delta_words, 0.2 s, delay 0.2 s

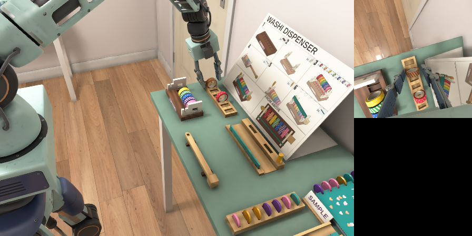R 125 621 905, 25 96 11, 91 -27 33, 53. Base. Camera 672, 0 67 74, 100 0 0

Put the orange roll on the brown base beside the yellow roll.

R down 6 B500500500
